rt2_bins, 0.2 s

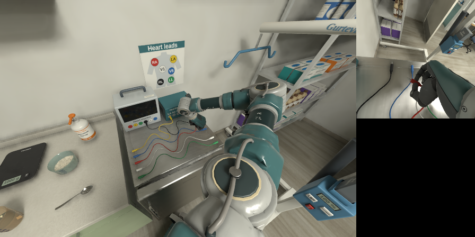R 318 -547 908, 23 -8 -97, -81 -57 -14, 0, tips 18 35 106, 19 55 108, 7 45 63, -10 41 57, -22 42 51. Base. Head -53 44. Camera 101 -72 1476, 43 -57 -70, -80 -60 0

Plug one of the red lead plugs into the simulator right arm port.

0 143 136 128 134 120 152 255 128 128 128 128 128 128 128 128 128 128 129 127 128 128 128 128 128 128 128 128
